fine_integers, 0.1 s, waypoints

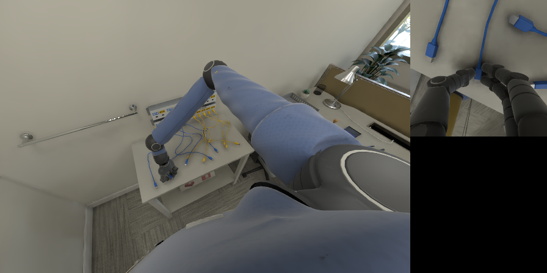R 568 5 22, -1 1 -100, 48 -88 -1, 10, tips 0 -18 176, 15 16 178, -15 14 178. Base. Head -27 51. Camera 125 -38 922, 56 -28 -78, -45 -89 0
56755,496,2180,-30329,-7802,67,1033,0,-1790,17630,1517,1555,17760,-1517,1431,17759,0,0,0,-4696,8894

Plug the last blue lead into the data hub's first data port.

56781,452,2700,-30389,-7811,159,0,0,-136,16979,1517,357,17310,-1517,282,17309,1,0,-1,-4689,8894
